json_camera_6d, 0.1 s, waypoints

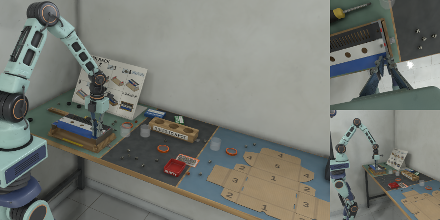R -324 105 1662, -9 89 44, 91 26 -33, 9. Base. Camera 962, 9 -89 -45
{"arm": {"position": [-0.324, 0.105, 1.662], "rotation": [0.412, -0.372, 0.832, 0.907, 0.260, -0.333], "gripper": 0.009}, "base": [0.000, 0.000, 0.000]}

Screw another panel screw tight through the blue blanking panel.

{"arm": {"position": [-0.324, 0.104, 1.661], "rotation": [0.403, -0.383, 0.831, 0.911, 0.257, -0.323], "gripper": 0.000}, "base": [0.000, -0.001, 0.000]}
